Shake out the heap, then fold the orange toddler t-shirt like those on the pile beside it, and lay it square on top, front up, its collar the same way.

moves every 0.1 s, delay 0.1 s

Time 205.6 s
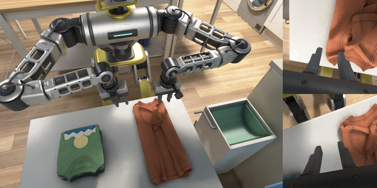C551 R481664367523597506596476515034e401611337 L529671376500600500403500475032e598612399

L501510499
L501510499
L501509499
L500509500
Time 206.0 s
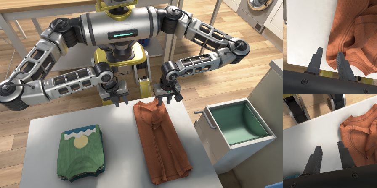C551 R481664367523597506596476515034e401611337 L530675376500600500403500475031e598613399

L500509501
L500509500
L500508500
L500508500
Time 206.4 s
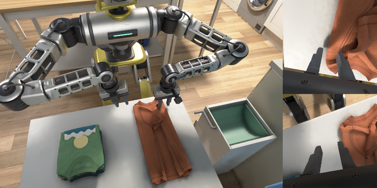C551 R481664367523597506596476515034e401611337 L530679376500600500403500475031e597615400

L500506500
L500504500500500500495
L499502500
L498502499500500500493
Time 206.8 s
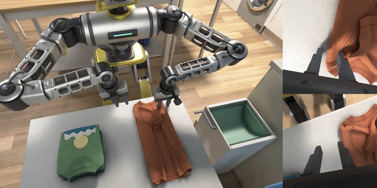C551 R481664367523597506596476515034e401611337 L530681376500600500403499476027e597616400

L498502499
L498502499500500499493
L497502499
L497502500500500500496
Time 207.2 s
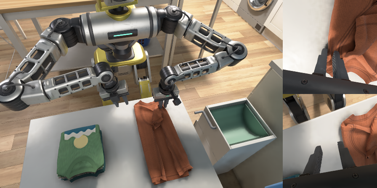C551 R481664367523597506596476515034e401611337 L529681375500600500403499476013e597617399

L496502500
L497502500501500500497
L497502499
L497502499500500500503
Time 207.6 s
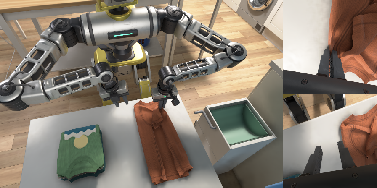C551 R481664367523597506596476515034e401611337 L528681375500600500403500476004e596617397

hold
hold
L499502500500500500495
hold
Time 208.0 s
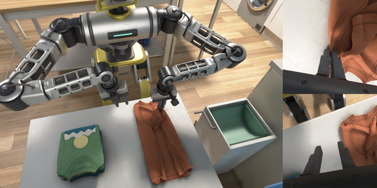C551 R481664367523597506596476515034e401611337 L527681375500600500403500476005e595617397

hold
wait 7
R502501500 L500502500500500502500
R503502500500499501500 L500502500499499505500
R505503500499499502500 L500502500498499508500
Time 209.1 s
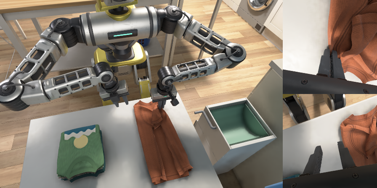C551 R481664367523597506596476515034e401611337 L527681375499600500403499476003e595617397

R507503499499499502497 L500502500498500510500
R508504499499499503500 L500501500497500512500
R507504500499499503500 L500501500497499513500
R507505500499499503500 L499501500497499514500
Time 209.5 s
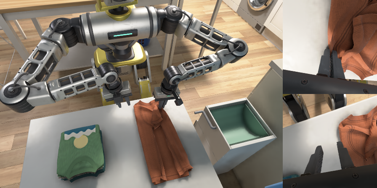C551 R484666366520598505596480517031e407611335 L527681375486599496404485475003e600616406

R508505500499499503500 L499500501497499515500
R509506500499499503500 L500499500497499515500
R509507500499498503500 L500499500497499515500
R509507500499498504500 L500498500497500514500
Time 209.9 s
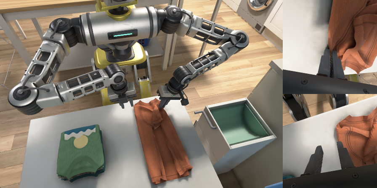C551 R487668367515599504597484519031e413612334 L527681375466594492410465475003e604615418

R510507501499498504500 L500498500497500514500
R510507501499498503500 L500498500497499512500
R509508500499498503500 L501498500497499511500
R509507500499499504500 L501499500498499509500
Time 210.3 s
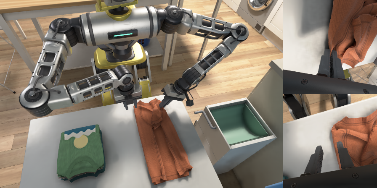C551 R491671367510599503597490522031e421613333 L527680375448585487419447476003e606612428

R509506500499499503500 L500499500499500507500
R507505500499499502500
R505505500499499502500 L500500500
R504504501500499502500
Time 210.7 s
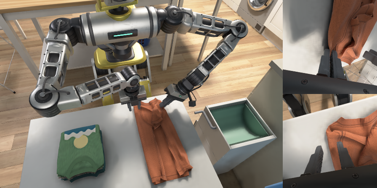C551 R495674367505600501597495524031e428614333 L527679375440579485424439477003e607611432

R503502500
R501501500
R501500500499500500500
R500500500
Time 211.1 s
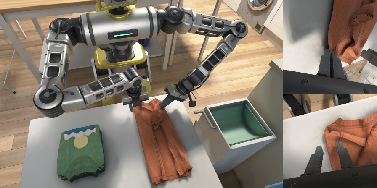C551 R496675367503600501597496524031e430614333 L527680375440579485424439477003e607611432

hold
hold
hold
R500502500
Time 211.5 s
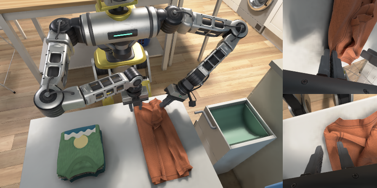C551 R496675367503600500597497524031e430614333 L527680375440579485424439477003e607611432

R500505500500500501500
R500508500
R500509500500500501500
R500509500500500502500
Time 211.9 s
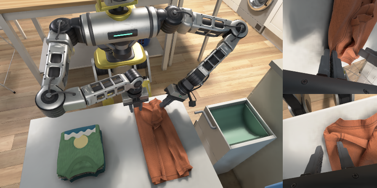C551 R496677367502600500597498524031e431615333 L527680375440579485424439477003e607611432

R500509500
R500508500
R500506500500500501495
R501503501
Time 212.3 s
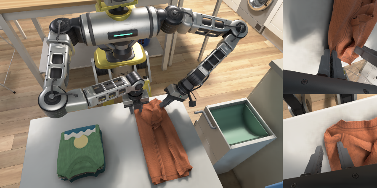C551 R496681367501600500597499524029e432617334 L527680375440579485424439477003e607611432

R502502501500500501494
R503502501
R503502501500500500492
R503502501
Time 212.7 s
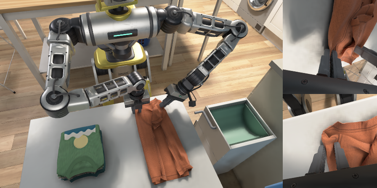C551 R497681367500600500597500525013e433617334 L527680375440579485424439477003e607611432

R503502501500500500497
R503502501
R503502501500500500497
R503502501
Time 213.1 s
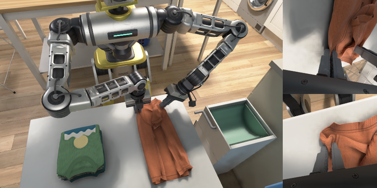C551 R498681368500600500597500525004e434617334 L527680375440579485424439477003e607611432

R503502500
hold
hold
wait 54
R500501500500501498500 L500499500500499501500
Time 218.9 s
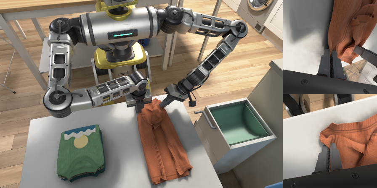C551 R499681368500600500597500525004e435617334 L527680375440579485424439477003e607611432

R500501500501501496500
R500499500502502492500 L500498499500498502500
R500497500503503489500 L500498499501498503500
R500495500504505486500 L500497499501498504500
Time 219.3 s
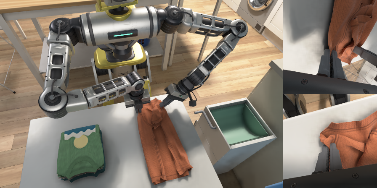C551 R499681368509600502597491522004e432618334 L527679375439578484426437476003e607611432

R500494499505505485500 L500496499501497505500
R500493499505505484500 L500495499502496505500
R500493499506506484500 L501495499502496505500
R500493499506506485500 L500495499503496505500
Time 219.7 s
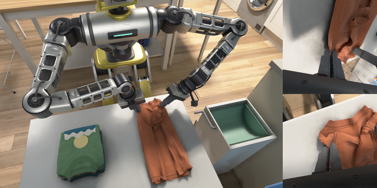C551 R499678367531595508594469514004e418621335 L527677374435574483432433471003e607610434

R500492499506506486500 L500495499503496505500
R500492498507507488500 L500495498504495506500
R501492497507508489500 L501494498505494506500
R501491497508509490500 L501492497506493507500
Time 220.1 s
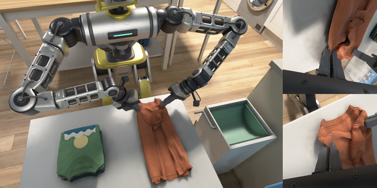C551 R499674367549586513587450500004e404624339 L527675374430569482439430463003e607610436

R501490497509510490500 L501490496507492507500
R501490495511511490500 L501489495508491508500
R501490494512511491500 L501489495510491508500
R502489494512511492500 L501489495511491508500
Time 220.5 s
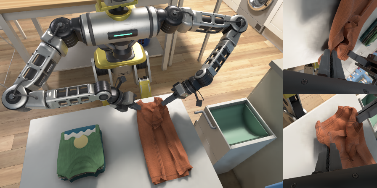C551 R499670365563576516577440480004e395626344 L528671372425564481453429449003e607609437

R502488494512511493500 L501488494510491507500
R501489494512510494500e489497505 L502488493510491507500
R501489493512509495500 L502488493511491507500
R502489492512509496500 L502489493511492506500
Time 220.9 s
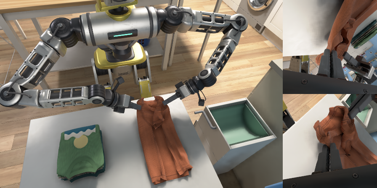C551 R500665362573566518567439458004e389626347 L528666369421558480468433433003e607608438

R502489493512509496500 L501489492510492505500
R502489492511508496500 L501489491509493505500
R502489491511507496500 L502489491510493506500
R503489490512507497500 L503489491510493505500
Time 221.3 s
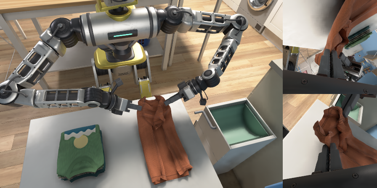C551 R501661359578559520557444440004e386625348 L529661366419555479481442421003e607608437

R503489490512507498500 L503489490510493505500
R502489489512507498500 L502489489510493505500e500498493
R502490488511507499500 L502490488511493505500e501496493
R503491489511507499500 L503490488511493504500
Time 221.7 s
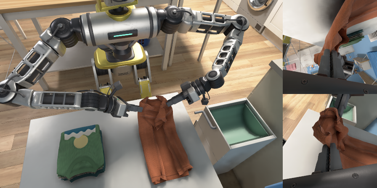C551 R502656354582553521548455425004e385625349 L530656361417551479494454411003e607607435

R504491488512507500500 L503491488511493504500
R503492487512507501500 L503492488511493504500
R503492486512507501500 L503492486511493505500
R503492486512507501500 L504492485511493505500
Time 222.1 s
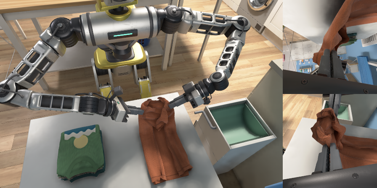C551 R504652349584550522540469414004e386624348 L532652356416550479506469405003e607607432

R504493485512507501500 L504493484511493504500
R504493484512507501500 L504494484512493504500
R504494483512507502500 L504494484512493504500
R504496484512507502500 L504495484512493504500
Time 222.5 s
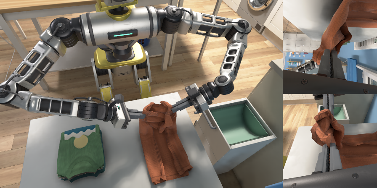C551 R505649343585547522531487406004e388624347 L533649350415547478517487402003e607608427

R504497484512507502500 L504497484512493503500
R504499484512507503500 L503499484512493503500
R504500483512506503500 L503501484512493503500
R504502484512506503500 L504502484512494503500
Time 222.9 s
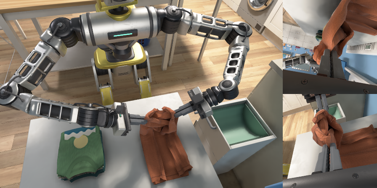C551 R507648336585547522522505403004e391624345 L535648343415547478528505404003e606608422

R503502484512507503500 L504502484512494503500
R504503484511507503500 L504503483512493503500
R504503484511507503500 L504503484512493503500
R504503484512506503500 L504503484511493502500e496498485
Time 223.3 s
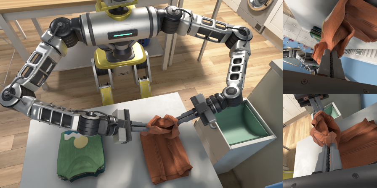C551 R509649329585547522512523403004e394624343 L537649336414547478536523410003e605609416

R503504485512506502500 L504503485511493502500e496497485
R503504485511507502500 L503504485511494503500
R503504486511507503500 L503505486512494503500
R504505486512506503500 L504505487512493503500
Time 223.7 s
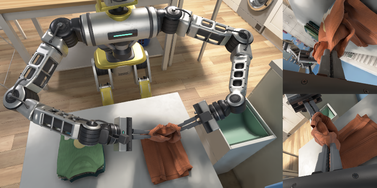C551 R510651322586547522502540408004e398624342 L538651329414547478542539418003e603609410

R503507487512507503500 L504506487512493503500e495508491
R503508487513507503500 L503508486513493503500e494511491
R503509486513507503500 L503509487514492503500e493511488
R503509487513507503500 L503509488513493503500e494508491
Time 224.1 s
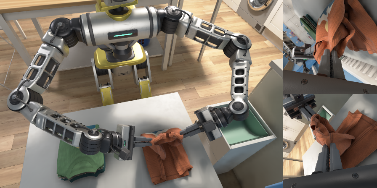C551 R512654317586547522491556418004e401625340 L540654323414547478548555432003e601612405

R503508489511507503500 L503508489511494503500e494508492
R502506493508505502500 L501507492508495502500e495508493
R501504495505503502500 L501505495506497501500e496506495
R500503497503502501500 L501502498503498500500
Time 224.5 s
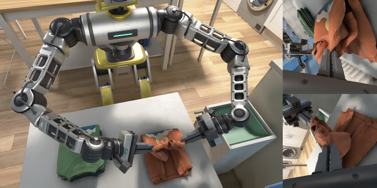C551 R513657313586547522482567428004e405625339 L541657320414547478551566445003e598616402

L500500499501499500500
hold
hold
hold
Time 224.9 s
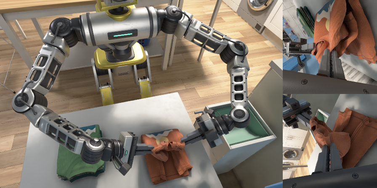C551 R513657312586547522481568429004e406625339 L541657319415547478551567447003e598616401

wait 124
R500500500501500499500 L501501499500499502500
R500500499502501497500 L501501499501499504500
R500501498503502496500 L501501498501498505500
R500502497504502495500 L501501498501498506500
R500501497505502494500 L501501498501498508500e497512502
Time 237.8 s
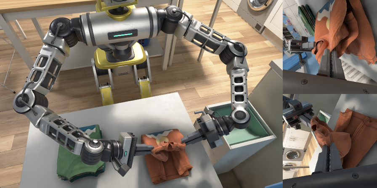C551 R513657312587544522482570431004e405627340 L541658319413543477549570448003e598618401

R500502498505502493500 L501502497502497509500
R500501497505503492500 L501502497502497509500e495517501
R500502497506503492500 L502501497502497509500
R500502496506503492500 L502501497502498510500e492519501
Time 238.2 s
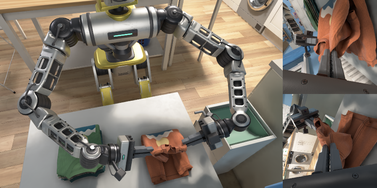C551 R513658310592533521487577437004e405632342 L542658317409533474542576451003e596623402

R499501496506502493500 L502501497502498510500
R499501497506502493500 L502502498503498509500e492516500
R500501497506502493500 L502501498502498509500
R500502497506501493500 L502502498502498508500
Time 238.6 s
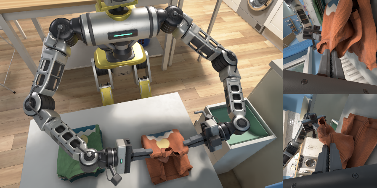C551 R513658309596521521494583445004e407638345 L543659316406521472532583455003e593630402

R499501497505501494500 L501501497502499508500e492512498
R499501498504501495500 L501500498501499506500
R500501499503501497500 L501501499501500504500
hold
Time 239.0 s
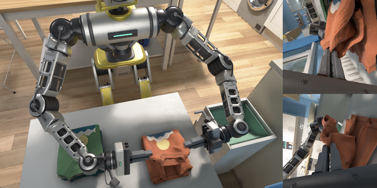C551 R512659308597511520500587451004e408642347 L543659316405511471524587457003e590635401

L500500500500500501500
hold
hold
hold
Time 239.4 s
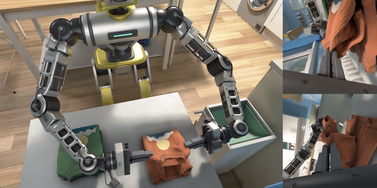C551 R513659308598510520501588452004e409642347 L544659315405509471522588457003e590635401

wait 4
R500501499501500500500 L500501499502500500500e497504500
R500502498502500501500 L500502498503500500500e495505499
R501503496504501503500 L500504496505499499500e496503497
R501505495505501505500 L501505495507499499500e496501496
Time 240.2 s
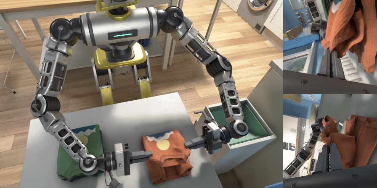C551 R513660307598510520500589454004e409642347 L544660315405510471522588459003e589637401

R501506494507501506500 L502506494509498498500e496501495
R501507494508502507500 L502507494510498497500e496502495
R501508494508502507500 L501508494510498497500
R501508493507502507500 L501508494510498497500
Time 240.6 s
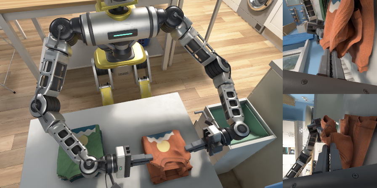C551 R513662305597516519492592462004e410639345 L544662313406517470526592471003e587637399

R501507494506502507500 L501507494509498497500
R500507494506502507500 L502507494509498497500
R500507495505502506500 L502507495508498497500
R501507496505501506500 L501507496507499496500
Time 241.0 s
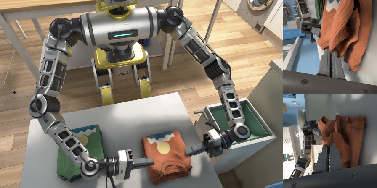C551 R513665302595525518481594472004e412637343 L545665310408525470530594484003e586636396

R501508497505501507500 L501508496507499495500
R501508496505501508500 L501508496508499495500
R501508496505501508500 L501508497508499495500
R501507496505500508500 L501508496508499495500
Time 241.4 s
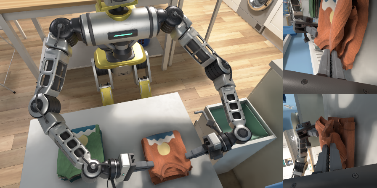C551 R514669301593533519471593479004e414634341 L545669309410533472536593495003e585634393

R500508497504500508500 L501508496508499495500
R500507497504501508500 L501507497507499496500
R501507498504501507500 L501506498506500496500
R501505497503500505500 L501505498505500496500
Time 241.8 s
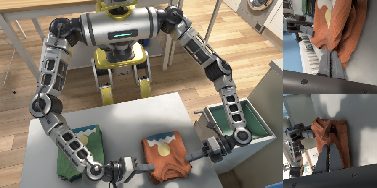C551 R514672299588542521460591485004e418631339 L546672307413542475542591506003e584632390

R500504498502500504500 L500504498504500497500
R500502499 L500503499503500498500
R500501500500500501500 L500501500
hold
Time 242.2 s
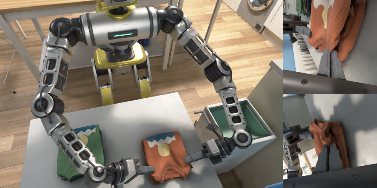C551 R514673298586547522455588488004e420629338 L546674306415547478546588511003e583631388

hold
hold
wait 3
L500500499500500500510
L499499499
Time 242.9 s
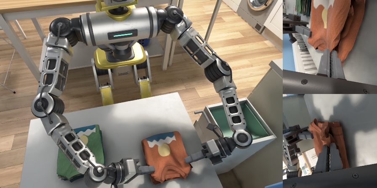C551 R514674298586547522455588488004e420629338 L546674307415547478546588511003e583631388

L498498500
L498497500500500500505
L499497500
L500496499
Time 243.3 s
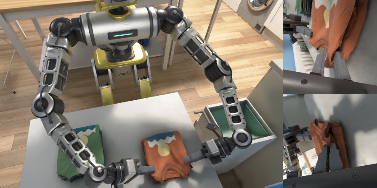C551 R514674298586547522455588488004e420629338 L545673306415547478546588511018e583631388

L502496500
L504496501
L507495502
L509494502
